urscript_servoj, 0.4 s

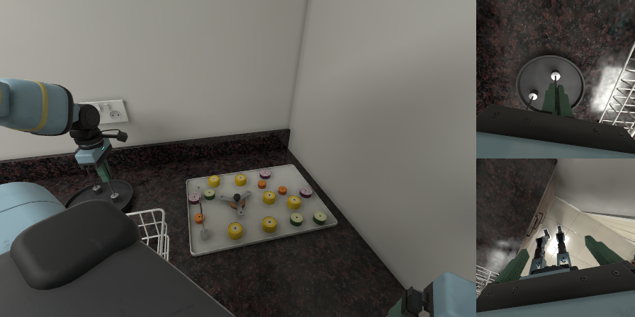R joints 160 14 -139 133 135 -42 71, 275 -111 219, 4 0 -100, 0 -100 0, 110. L joints -3 116 -34 80 130 -57 103, 273 705 120, 0 0 -100, -75 -66 0, 4. Torso joints 521. Base. Head 35 34. Camera 77 51 554, 68 47 -56, 57 -82 0
servoj([2.7954, 0.2480, -2.4174, 2.3246, 2.3504, -0.7402, 1.2395]) # right
rq_move(0) # right
servoj([-0.0512, 2.0245, -0.5860, 1.3934, 2.2652, -1.0028, 1.8031]) # left
rq_move(245) # left
set_torso([0.521])
set_base([0.000, 0.000, 0.0000])
set_head([0.6092, 0.5946])

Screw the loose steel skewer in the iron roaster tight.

servoj([0.1021, 1.9362, -0.5912, 1.3931, 2.1027, -1.0926, 0.9778]) # left
rq_move(255) # left
set_base([0.000, 0.000, -0.0002])
set_head([0.6079, 0.5948])
